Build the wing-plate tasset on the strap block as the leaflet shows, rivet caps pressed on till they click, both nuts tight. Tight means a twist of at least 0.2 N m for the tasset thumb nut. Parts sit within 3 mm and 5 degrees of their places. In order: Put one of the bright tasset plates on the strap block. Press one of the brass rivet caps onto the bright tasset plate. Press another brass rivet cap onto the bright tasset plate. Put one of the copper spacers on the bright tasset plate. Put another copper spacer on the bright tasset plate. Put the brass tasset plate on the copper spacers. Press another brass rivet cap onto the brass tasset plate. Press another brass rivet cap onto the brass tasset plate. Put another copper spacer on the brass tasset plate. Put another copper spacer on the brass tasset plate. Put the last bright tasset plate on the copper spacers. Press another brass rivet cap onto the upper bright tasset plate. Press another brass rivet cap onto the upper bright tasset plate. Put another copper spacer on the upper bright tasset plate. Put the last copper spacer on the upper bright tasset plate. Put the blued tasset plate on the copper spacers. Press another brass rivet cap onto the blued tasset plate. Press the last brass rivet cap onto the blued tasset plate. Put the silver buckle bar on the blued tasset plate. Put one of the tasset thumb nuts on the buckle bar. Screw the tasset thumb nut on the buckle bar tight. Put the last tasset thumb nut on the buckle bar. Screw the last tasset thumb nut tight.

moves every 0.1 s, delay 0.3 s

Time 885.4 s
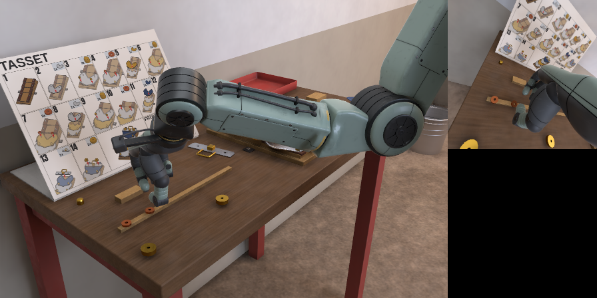C526 R466610426500600500452500588015t522533629i523580631m508553590r487549580e567568419

R500509500i500495500
Ri501495500
Ri501495500
Rt500501500i501495500
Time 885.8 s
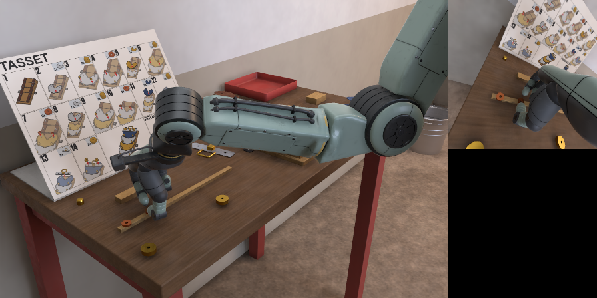C526 R465616425500600500452500588010t523536629i523577631m508553590r487549580e567568419

Rt499502500i500495500
Rt500503500i500495500
Rt500499500i500497500
Rt500501498i500498498m500500499r500500499
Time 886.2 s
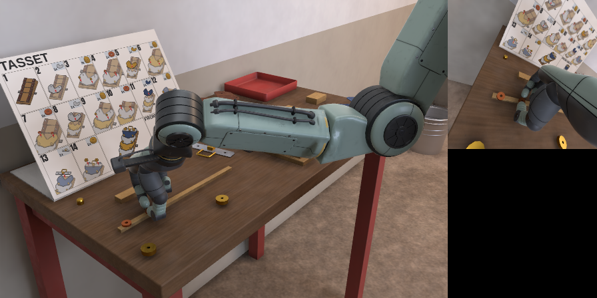C526 R465617425500600500452500587005t522538629i525571631m508553590r487549580e567568419

Rt501503497i501497497m500499496r500500496
hold
Rt501505499i501496499m500500496r500500496
R500499501t500505499m500500496r500500497
